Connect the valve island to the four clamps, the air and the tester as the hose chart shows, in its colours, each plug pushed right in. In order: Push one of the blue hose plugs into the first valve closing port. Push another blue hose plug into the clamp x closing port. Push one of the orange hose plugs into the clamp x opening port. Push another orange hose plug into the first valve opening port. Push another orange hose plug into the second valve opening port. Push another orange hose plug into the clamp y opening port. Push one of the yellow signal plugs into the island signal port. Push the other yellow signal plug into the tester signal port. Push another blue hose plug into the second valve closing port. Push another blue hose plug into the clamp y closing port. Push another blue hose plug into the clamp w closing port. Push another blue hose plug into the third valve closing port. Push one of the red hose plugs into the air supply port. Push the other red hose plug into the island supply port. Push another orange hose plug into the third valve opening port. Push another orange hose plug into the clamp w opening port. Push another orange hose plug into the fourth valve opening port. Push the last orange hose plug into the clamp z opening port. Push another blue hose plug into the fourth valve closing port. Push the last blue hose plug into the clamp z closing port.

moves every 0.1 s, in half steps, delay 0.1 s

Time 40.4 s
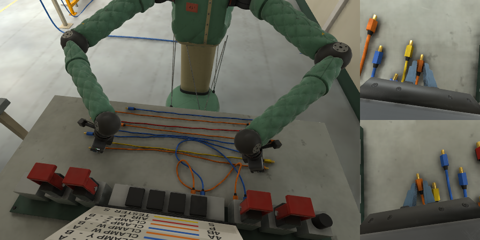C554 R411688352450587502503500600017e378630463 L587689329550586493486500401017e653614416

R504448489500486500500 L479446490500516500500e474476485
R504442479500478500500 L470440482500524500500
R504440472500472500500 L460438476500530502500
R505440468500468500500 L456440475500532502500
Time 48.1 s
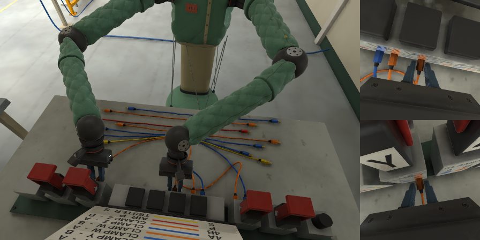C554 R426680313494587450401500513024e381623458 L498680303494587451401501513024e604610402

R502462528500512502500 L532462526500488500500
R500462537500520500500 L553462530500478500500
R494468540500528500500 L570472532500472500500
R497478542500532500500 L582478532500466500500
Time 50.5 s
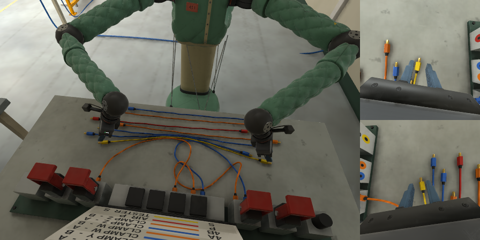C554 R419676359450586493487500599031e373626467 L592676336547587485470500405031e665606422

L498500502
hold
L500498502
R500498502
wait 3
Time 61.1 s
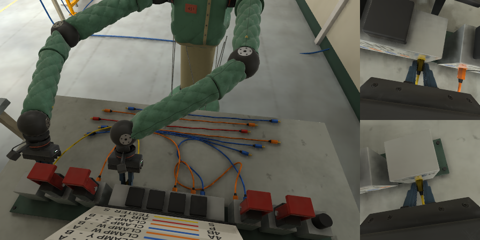C554 R377680318494587451401500513017e368624472 L454680308494587450401500513017e563612405

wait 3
L503494505
R503494505500500500515 L503494505500500500515
R503494505500500500507 L503494505500500500507
hold
hold
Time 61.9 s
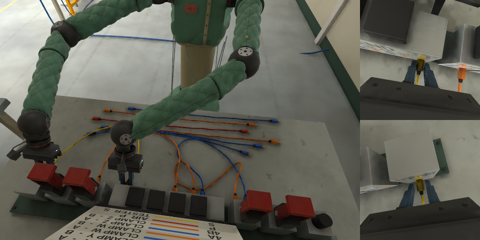C554 R377680318494587451401500513032e368624473 L454680309494586450401500513030e564612405

hold
R502498500
hold
R503490503 L503492503
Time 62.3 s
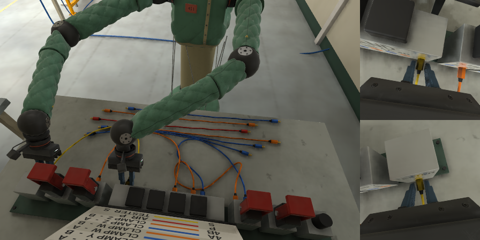C554 R377680318494587451401500513024e368624473 L454680309494587450401500513024e563612405

R504480507 L504482507
R505468515498504500500 L515470515500496500500
R509460525498508500500 L533462522500490500500
R513462534500512500500 L557462527500484500500
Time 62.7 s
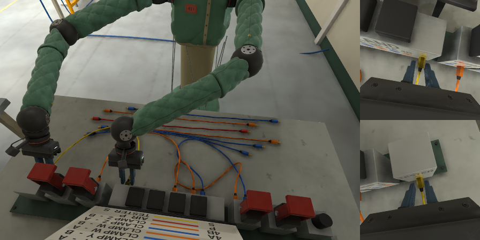C554 R378676320493586450401500515024e367622474 L456677311495587450401500511024e566610405

R517468539500518500500 L576470531500478500500
R521478542500524500500 L591478532500472500500
R519484543500526500500 L598482530500470500500
R519488543502526500500 L600488530502468500500
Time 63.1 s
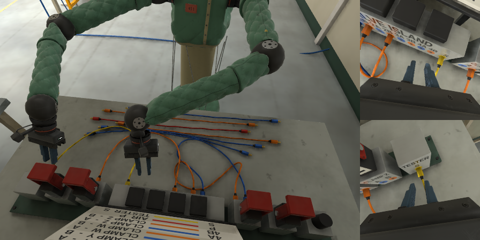C554 R381671329485586452405500530024e362620480 L473671317504586449400500492024e582604402

R520488545502526500500 L603490531502468500500
R520490545500528500500 L605492533500468500500
R520492545500528500503 L605494533500466500503
R522494544500526500500 L605496531502466500500
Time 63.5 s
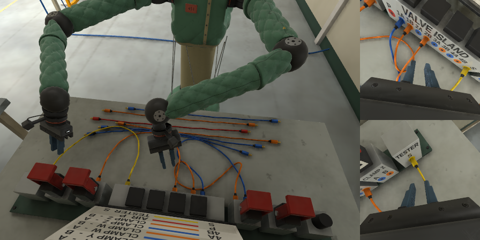C554 R385669338475586456413500549024e359619484 L495669324515586452405499469024e600601402

R522496544500526500500 L607498532502466500504
R522498544502528500500 L605498533502466500500
R520498545502528500503 L603498531502468500500
R520498545500526500500 L605500531500468500500
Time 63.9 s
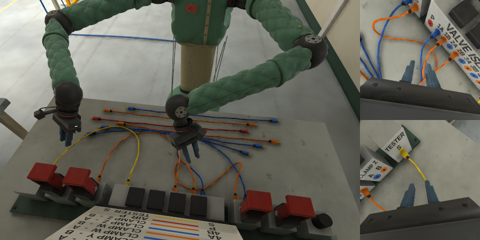C554 R390669348467587462425500566030e358619486 L517669330526587458416499446028e616600404

R520498545500526500500 L607500532500466500500
R522500544502528500500 L603502533502466500500
R522502544502528502500 L603504533502468500500
R521506542500526502500 L603508531500468500500
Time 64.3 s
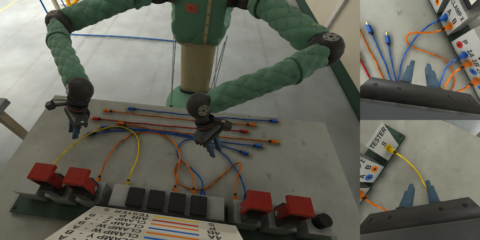C554 R394669358460587470440500580030e357619487 L540669337536587465431499427028e633600408

R522508544500526500500 L605510531502468498500
R519508543500526500500 L598510530502468500500
R517510539500524500500 L592510529500470500500
R515514534500520500500 L577514525500476500500
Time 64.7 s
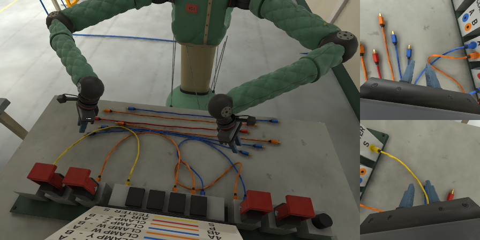C554 R398672367455586478457500590030e357621488 L562672343543587475451499413028e648602414

R512516526502516500500 L559518518500482500500
R508516517502510500500 L537516512502488500500
R506512507500504500500 L518514506
R503506503 L505508503
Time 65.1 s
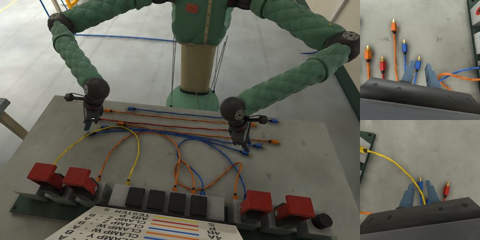C554 R400676372453587483467500594030e358623488 L573676346546587481461500408028e657605418

hold
R502498502
hold
L502498502
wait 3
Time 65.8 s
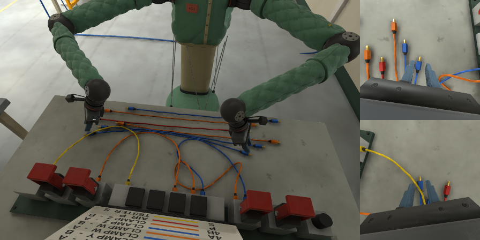C554 R400677371453587484467500594030e358624488 L573677346546587481462500408028e657605418

R500496502
L500498502
hold
hold
R498498500500502500497 L502500502
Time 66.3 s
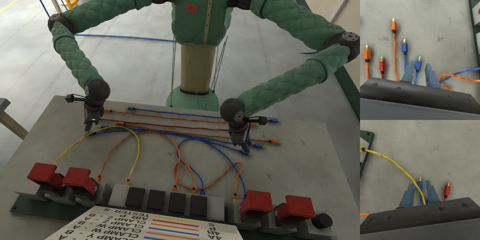C554 R400677372453587484467500594030e358624488 L573677346546587481462500408028e657605418

R481500496500506500500 L502510502
R463502491500512500500 L502522502
R454508487500516500500 L500532502
R452516488500516500500 L500538502
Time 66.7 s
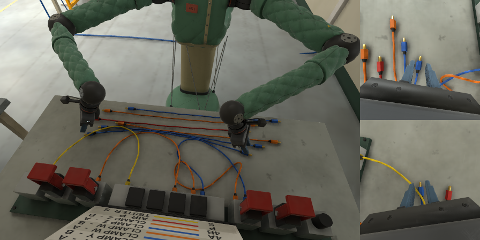C554 R395678370452587486472500596027e358624488 L573680346546587481462500408028e657607418

R459526490498512500500 L500538502498500500500
R470534494498510502500 L502532502
R485534497 L502518502
R496528501 L502510502
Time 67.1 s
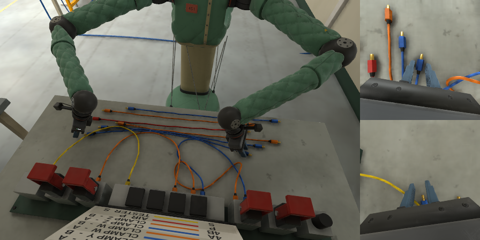C554 R386685368451587491482500598027e358626487 L573689346546587481462500408028e656611417

R500518502
R502508502
R511502504
R524498505
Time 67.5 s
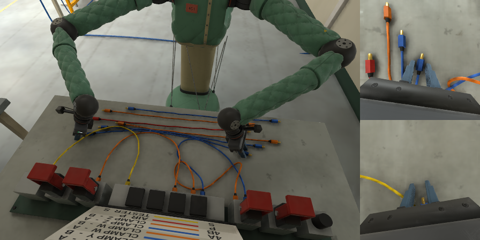C554 R386690368450586491482500598027e359628487 L573690346546587481462500408028e656611417

R539494508
R547494510
R551496510
R547496510
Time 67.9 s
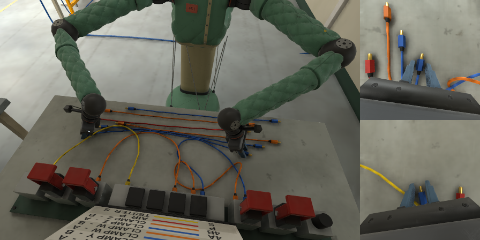C554 R392690369450586491482500598027e360629486 L573690346546587481462500408028e656611417

R534496507
R520496506
hold
hold
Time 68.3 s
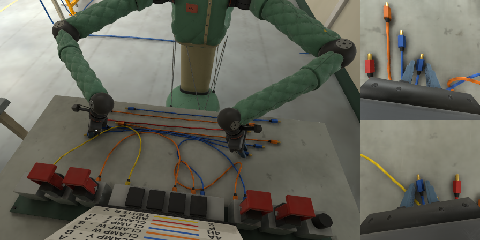C554 R400690370450586491482500598027e361630484 L573690346546587481462500408028e656611417

R502496502500500500473 L500498502500500500472
hold
hold
hold
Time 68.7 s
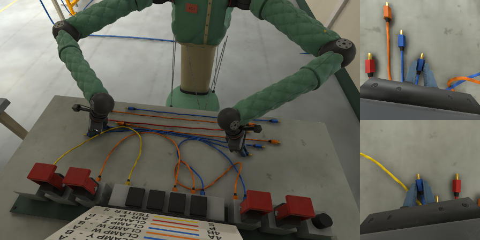C554 R400690370450586491482500598017e362630483 L573690346546587481462500408017e656611417

hold
hold
R502486500 L502486500
R503474497500498500500 L500474498500502500500
R505456487500492500500 L492458490500508500500
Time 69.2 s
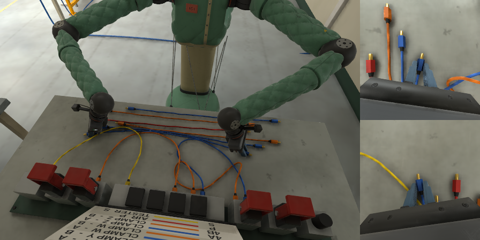C554 R400689370450586491482500598017e362630483 L573689346546587481462500408017e656611417

R509442474500486500500 L483444477500514500500
R514432458500478500500 L472432463500524500500
R517430445500470500500 L464432455500530500500
R520432439500466500500 L459430450498534500500
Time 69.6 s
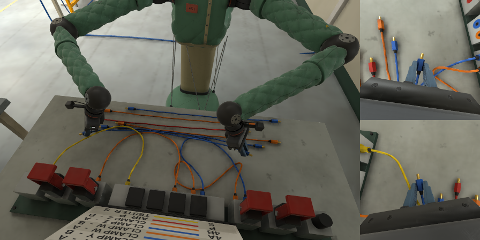C554 R402676362452587485469500595017e362625481 L568676340543587475449500414017e653606416

R520438439498466500500 L459438450498536500500
R524448440498464500500 L451448451500538500500
R529462443498464500500 L448464456500536500500
R530478447498466500500 L444478459498536500500
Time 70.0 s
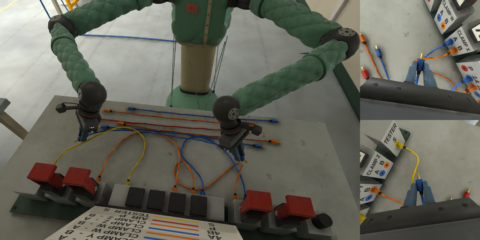C554 R407665349458587473445500583017e366619475 L557665328535587464428501431017e647599413

R534488450500466500500 L441490463498536500500
R537494451500464500500 L440496466500536500500
R537494451498464498500 L440498466500536500500
R537498453498466498500 L440498468500536502500
